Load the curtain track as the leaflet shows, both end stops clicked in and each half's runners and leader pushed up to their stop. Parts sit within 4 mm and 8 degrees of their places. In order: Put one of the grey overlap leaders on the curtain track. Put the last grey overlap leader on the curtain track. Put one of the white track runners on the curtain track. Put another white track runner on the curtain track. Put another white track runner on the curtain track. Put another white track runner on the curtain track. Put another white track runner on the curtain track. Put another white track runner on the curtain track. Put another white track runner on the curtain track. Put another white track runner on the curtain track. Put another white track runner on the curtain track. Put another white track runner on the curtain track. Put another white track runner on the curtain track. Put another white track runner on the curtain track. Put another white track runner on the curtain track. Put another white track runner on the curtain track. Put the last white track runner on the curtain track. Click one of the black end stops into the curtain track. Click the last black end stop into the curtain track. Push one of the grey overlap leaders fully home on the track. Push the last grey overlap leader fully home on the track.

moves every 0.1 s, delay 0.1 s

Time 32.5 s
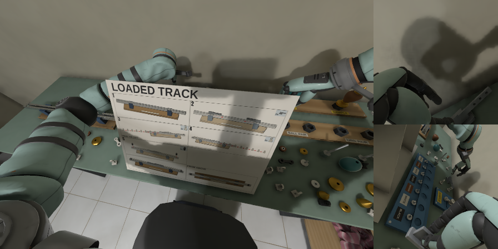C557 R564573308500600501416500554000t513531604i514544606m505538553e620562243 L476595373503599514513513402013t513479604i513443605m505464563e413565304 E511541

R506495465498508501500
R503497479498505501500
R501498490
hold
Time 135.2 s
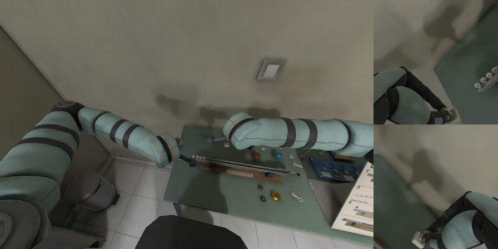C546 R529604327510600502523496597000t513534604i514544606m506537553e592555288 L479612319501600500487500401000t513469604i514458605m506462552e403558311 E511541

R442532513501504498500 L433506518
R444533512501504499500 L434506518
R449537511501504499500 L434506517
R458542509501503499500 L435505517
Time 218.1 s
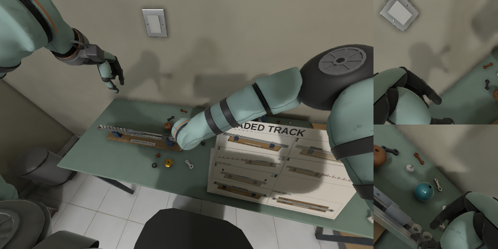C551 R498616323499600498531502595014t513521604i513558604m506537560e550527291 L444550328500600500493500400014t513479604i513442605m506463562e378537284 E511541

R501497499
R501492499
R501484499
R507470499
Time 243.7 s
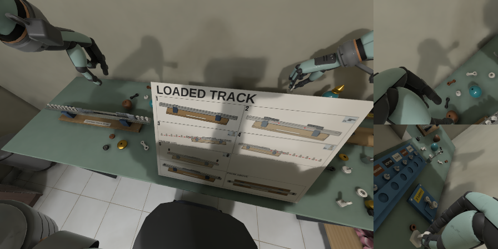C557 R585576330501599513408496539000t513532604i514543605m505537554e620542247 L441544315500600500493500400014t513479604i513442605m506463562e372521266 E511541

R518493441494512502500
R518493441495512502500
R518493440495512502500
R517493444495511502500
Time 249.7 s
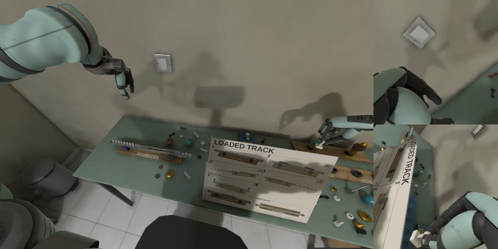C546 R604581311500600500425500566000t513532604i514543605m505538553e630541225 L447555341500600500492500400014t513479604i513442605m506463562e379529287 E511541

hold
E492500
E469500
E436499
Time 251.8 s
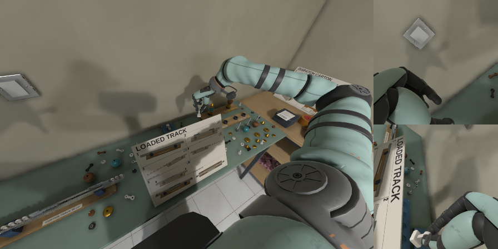C545 R509583354501600501402501519000t513532604i514543605m505538553e597543316 L385555281500600500560500420014t513479604i513442605m506463562e369530196 E470541

R441499468501521501500
R441499469501522501500
R441499468501522501500
R441499468501522501500
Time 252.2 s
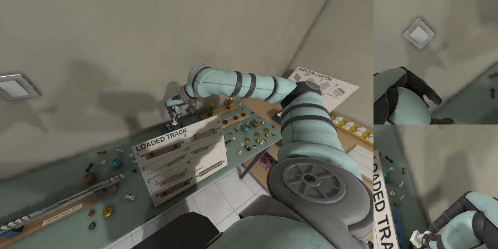C545 R483583341501600502413500549000t513533604i514544606m505538553e580547329 L385555281500600500560500420014t513479604i513442605m506463562e369530196 E470541

R441499468501522502500
R441500468501522502500
R441506467501522501500
R443515468501521501500i502492497
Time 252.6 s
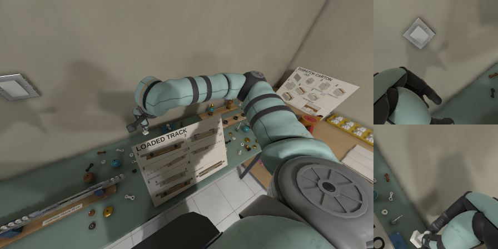C545 R457584328501600503433498574000t513533604i514544606m505538553e546545338 L385555281500600500560500420014t513479604i513442605m506463562e370530196 E470541

R448530472501519502500e424508483
R457545476501517502500e436523479
R471558483500513501500
R484566490500508501500
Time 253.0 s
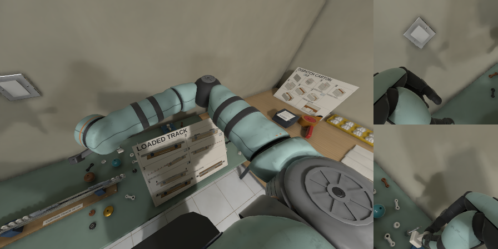C545 R434603316501600506457496590000t513533604i515543605m505538553e509550330 L385555281500600500560500420014t513479604i513442605m506463562e370530196 E470541

R494568496
R500567499
R503562500
R504553500
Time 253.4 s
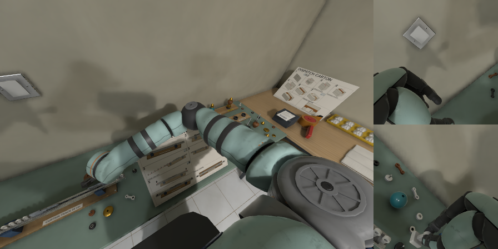C545 R432632314501600506460495591000t512533604i515543605m505538553e505569324 L385555281500600500560500420014t513479604i513442605m506463562e370529196 E470541

R503538500
R503523500
R503511501
hold
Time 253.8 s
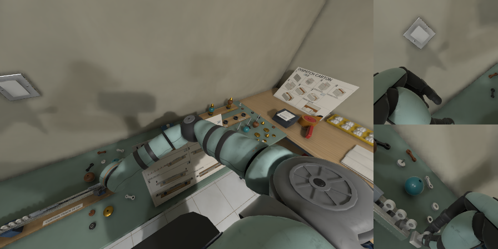C545 R432644315501600506460495591000t512533604i515543605m505538553e505576322 L385555281500600500560500420014t513479604i513442605m506463562e370529196 E470541

hold
hold
R502498499500503501500t503507498i500493498
R501498499501505501500
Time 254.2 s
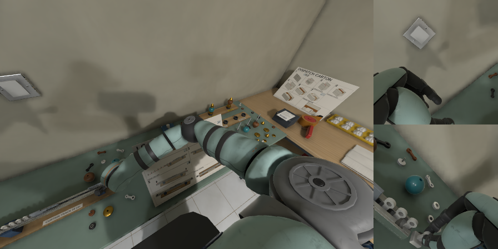C545 R432644315500600506461495592000t513533604i515543606m505538553e505577322 L385555281500600500560500420014t513479604i513442605m506463562e370530196 E470541

R501499498503508501500
R501499498504511502500
R501498499504510502500
R501498499503506501500
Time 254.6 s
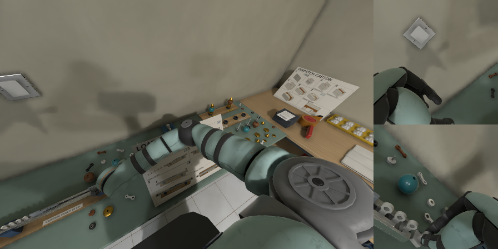C545 R432644314499599510474490596000t514532604i514543605m505538553e503579319 L385555281500600500560500420014t513479604i513442605m506463562e370530196 E470541

R501498499501503501500
hold
hold
R501499500500496498500e498495501
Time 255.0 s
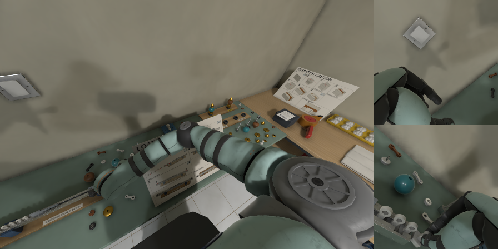C545 R432644314499599511477489597000t514532604i514543605m505538553e502579318 L385555281500600500560500420014t513479604i513442605m506463562e370530196 E470541

R500499500500492496500
R500498500500491495500
R501498499499492496500
R501499499499495498500
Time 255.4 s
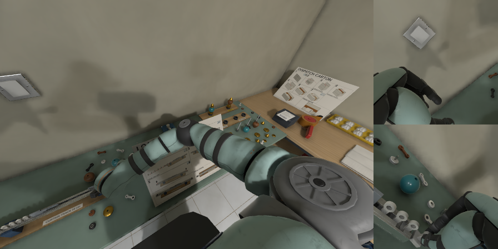C545 R432644314504599511465491593000t514532604i514543605m505538553e502577319 L385555281500600500560500420014t513479604i513442605m506463562e370530196 E470541

hold
hold
hold
R502498500498496502500
R502497501496492504500t501508497
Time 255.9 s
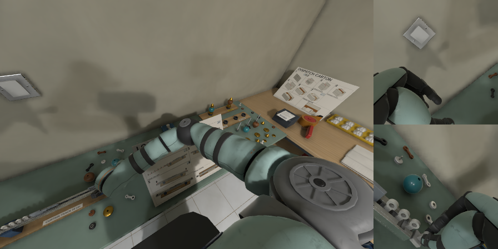C545 R432644314504599511463492593000t514532604i514543605m505538553e502577319 L385555281500600500560500420014t513479604i513442605m506463562e370530196 E470541

R501497501497494504500
R501498500
R501499499499500500500
R500499498
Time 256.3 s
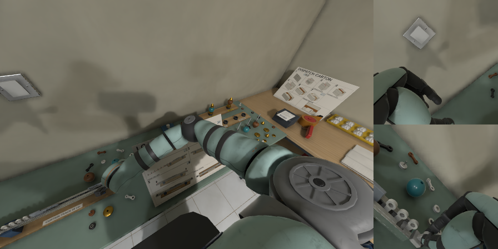C545 R431644314499600507457493590000t514532604i514543605m505538553e505576322 L385555281500600500560500420014t513479604i513442605m506463562e370530196 E470541

R499499498
R499498498
R498498498
R497498497
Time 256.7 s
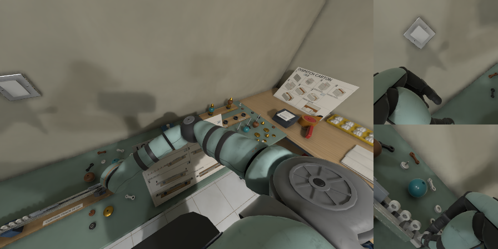C545 R431644314500600506457494590000t514532604i514543605m505538553e505576321 L385555281500600500560500420014t513479604i513442605m506463562e370530196 E470541

R498498497
hold
R501499500
hold
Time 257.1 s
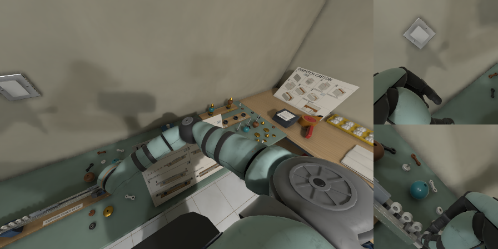C545 R430644313500600506457494590000t514532604i514543605m505538553e504577321 L385555281500600500560500420014t513479604i513442605m506463562e370530196 E470541

hold
R500498499
R498498498
R496498497
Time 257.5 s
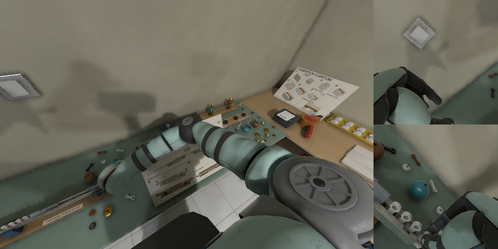C545 R429644313500600506457494590000t514532604i514543605m505538553e504577321 L385555281500600500560500420014t513479604i513442605m506463562e370530196 E470541

R494498495501500501500
R495498496
R498498498
R500498498500500500500
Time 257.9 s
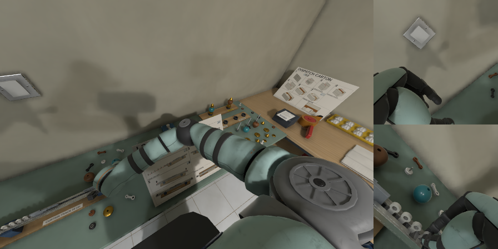C545 R427644312499600507457493590000t514532604i514543605m505538553e502577319 L385555281500600500560500420014t513479604i513442605m506463562e370530196 E470541

hold
hold
Rt500506498i500495498
Rt500502499i500498499
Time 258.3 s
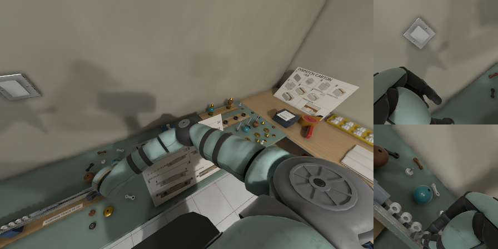C545 R426644312499600507457493590000t514532604i514543605m505538553e501577318 L385555281500600500560500420014t513479604i513442605m506463562e370530196 E470541

Rt500499500i500501500
R501498500
Rt500498500i500502500
Rt501498500i500502500
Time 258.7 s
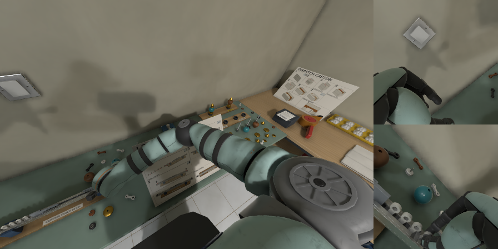C545 R426643312499600507457493590000t513530604i514544606m505538553e501577319 L385555281500600500560500420014t513479604i513442605m506463562e370530196 E470541

Rt500494500i499507500m500500501
Rt500489500i499513500m500500502
Rt500491500m500499506
Rt499496500m500499504
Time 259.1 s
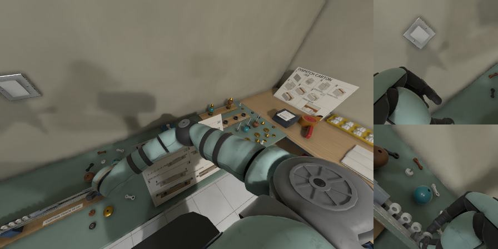C545 R426643312499600507457493590010t513523604i513553605m505537554e501577319 L385555281500600500560500420014t513479604i513442605m506463562e370530196 E470541

Rm500499506
Rt500501500
R501497499m500500504
R501492499
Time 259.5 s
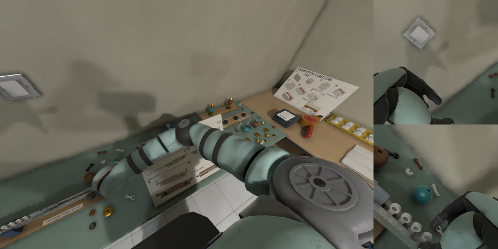C545 R426643312499600507457493590014t513521604i513558605m505536560e501577319 L385555281500600500560500420014t513479604i513442605m506463562e370530196 E470541

R502484500
R502470500500501500500e499482507
R501456500e497474508
R501445500499503499500e497468508
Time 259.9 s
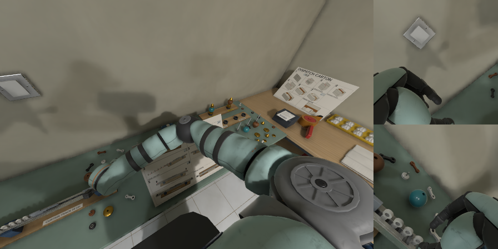C545 R427636312499600507457493590013t513521604i513558605m505536562e501573320 L385555281500600500560500420014t513479604i513442605m506463562e370530196 E470541

R502438500499504499500
R508436501500504499500
R516435504500505498500
R530435510499506498500
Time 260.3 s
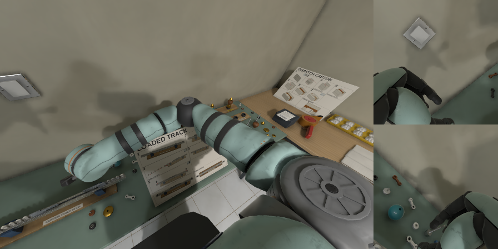C545 R428611312500600506462494592013t513521604i513558605m505536562e501558325 L385555281500600500560500420014t513479604i513442605m506463562e370530196 E470541

R544436514499506498500
R556442518499506498500
R563450520499506497500
R566463520499506497500e559470510
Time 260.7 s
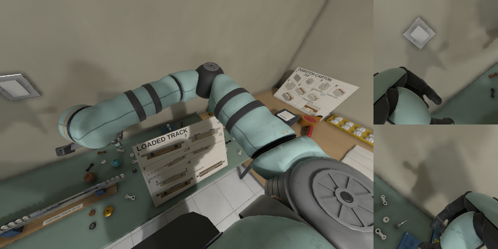C545 R445585318502600505469496595013t513521604i513558605m505536562e516535331 L385555281500600500560500420014t513479604i513442605m506463562e370530196 E470541

R566477520499506497500
R565489521499506497500
R565496521499506497500
R566499521499506497500e568505494
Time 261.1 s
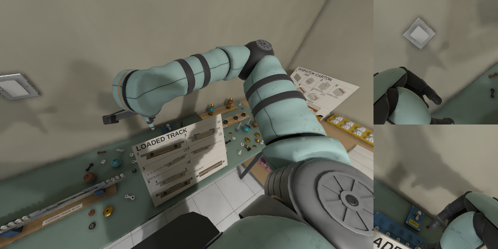C545 R473574326505600504477498597013t513521604i513558605m505536562e543525335 L385555281500600500560500420014t513479604i513442605m506463562e370529196 E470541

R566500521499506498500e570509487
R566500521500506498500e571509479
R566499521500506497500
R566499521500506497500
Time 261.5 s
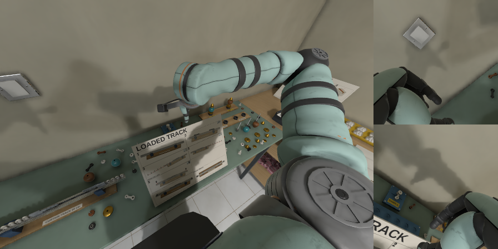C545 R504574337508600502486499599013t513521604i513558605m505536562e581528325 L385555281500600500560500420014t513479604i513442605m506463562e369530196 E470541

R565499520500506497500
R565499520500506497500
R565500520500506498500
R564506520500506498500
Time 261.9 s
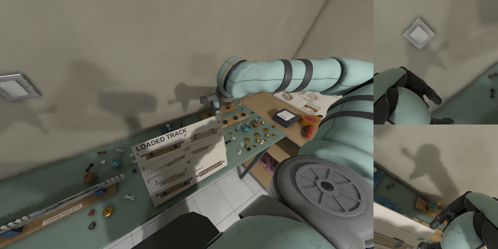C545 R529574345511599501493500600013t513521604i513558605m505536562e600527308 L385555281500600500560500420014t513479604i513442605m506463562e369530196 E470541

R563514520500505497500
R564528520500505497500
R564542520500506498500e508497477
R564554520500506498500e504502492
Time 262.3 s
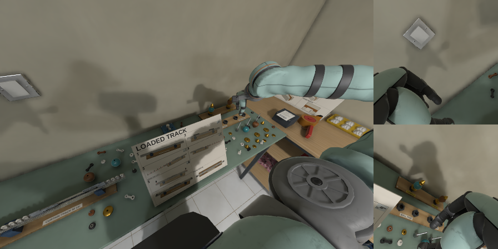C545 R557581354514599500502500600013t513521604i513558605m505536562e609521287 L385555281500600500560500420014t513479604i513442605m506463562e369530196 E470541

R563562520501505498500e500505506
R563565520501505498500e497510518
R564565519501505498500
R564566519501505498500
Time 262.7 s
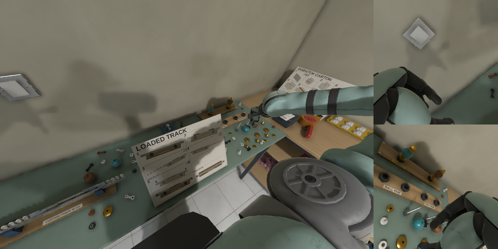C545 R585607364516599498510500600013t513521604i513558605m505536562e610523288 L385555282500600500560500420014t513479604i513442605m506463562e369530196 E470541

R562565519501506497500
R555558517500505497500
R547550515500504498500
R532535511501503499500
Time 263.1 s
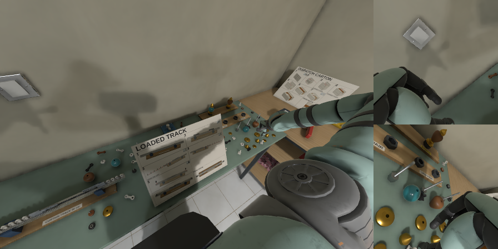C545 R615637372520598497518500598013t513521604i513558605m505536562e605539306 L385555281500600500560500420014t513479604i513442605m506463562e369530196 E470541

R518521506501502499500
R507509502
hold
hold
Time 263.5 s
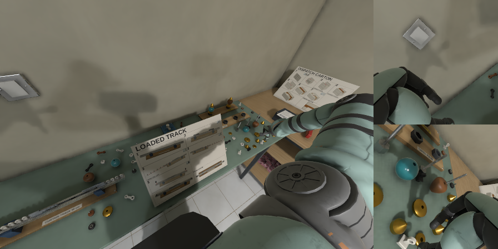C545 R623646375520598497520499598013t513521604i513558605m505536562e603544309 L385555281500600500560500420014t513479604i513442605m506463562e369530196 E470541

hold
hold
hold
R499499499
R498499500
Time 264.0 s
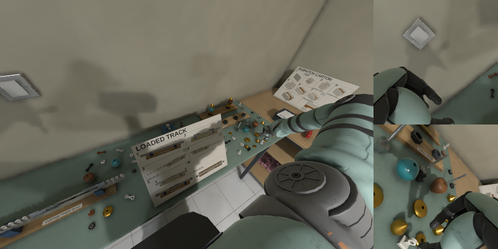C545 R623646375520598497520499598013t513521604i513558605m505536562e603545309 L385555281500600500560500420014t513479604i513442605m506463562e369530196 E470541

hold
R499498499
hold
hold
R502505497t500504500i500495500
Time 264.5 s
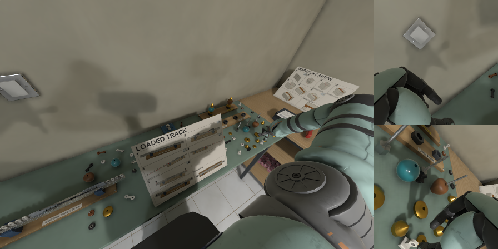C545 R622646375521598497520499598013t513521604i513558605m505536562e603545310 L385555281500600500560500420014t513479604i513442605m506463562e369530196 E470541

R503512496501501500500
R503514497t500504500i500495500
R502514498t500503500i500495500
R502510499t500503500i500495500
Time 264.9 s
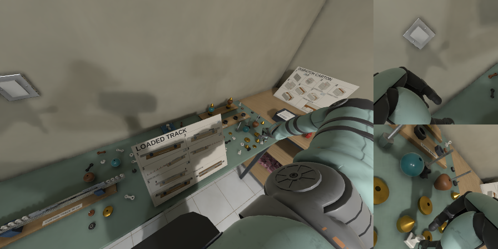C545 R623651375520598497521498598008t513525604i513553605m505536562e603549310 L385555281500600500560500420014t513479604i513442605m506463562e369530196 E470541

R501505498t499503500i500494500
R500501499t500503500i501494500
Rt500503501i501494500
Rt500504500i501495499
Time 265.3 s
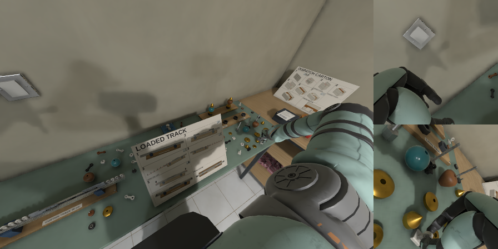C545 R624654375520598497521498598000t513529604i514546606m505536562e603552311 L385555281500600500560500420014t513479604i513442605m506463562e369530196 E470541

R500498498t500505500
hold
Rt500504499i500495499
Rt501507497i502491497m500500498
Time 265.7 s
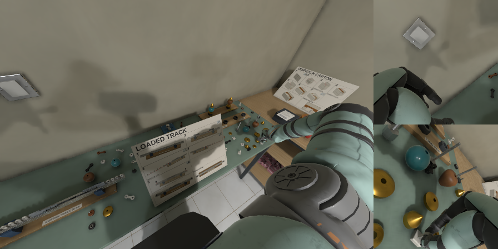C545 R624654374520598497521498598000t513531605i514544605m505536562e603552311 L385555281500600500560500420014t513479604i513442605m506463562e369530196 E470541

Rt501507497i502490497m500500497
R500495499t501509497
R500488499m500500497
R500476499
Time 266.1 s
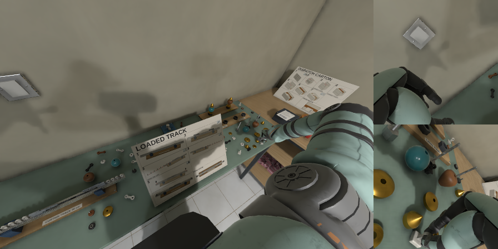C545 R624654374520598497521498598000t513532604i515542605m505536560e603552310 L385555281500600500560500420014t513479604i513442605m506463562e369530196 E470541

R500461500m500500497
R497448498500499500500
R490439495500497501500
R478435491500496502500t502509497i500493497m500500498
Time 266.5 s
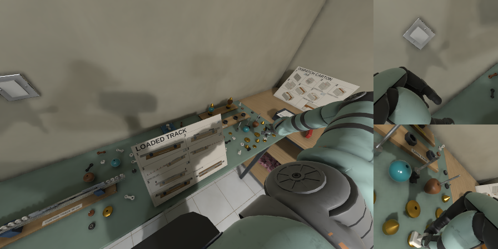C545 R623635374521598498520498598000t512531604i515541605m505536556e606535302 L385555281500600500560500420014t513479604i513442605m506463562e369530196 E470541

R464435487500496502500
R452435483499495502500e511476457
R442434481499495502500t503510497i501495498m500501498e509483460
R437434480499495503500e505487468
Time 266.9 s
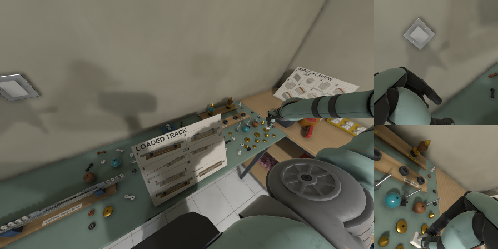C545 R606607369518598499514498599000t512530605i514540604m505537554e611523284 L385555281500600500560500420014t513479604i513442605m506463562e369530196 E470541

R437434480499495502500e502490477
R437437480499495502500e501495487
R437444480499495502500
R437456479499495502500
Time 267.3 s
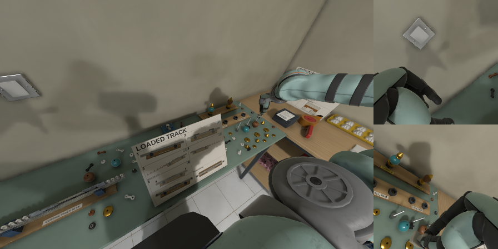C545 R578580361516599500506499600000t513530605i515540604m505537553e611520278 L385555282500600500560500420014t513479604i513442605m506463562e369530196 E470541

R437471479500496502500
R437483480500496502500
R437492480499495502500
R437497480499495502500
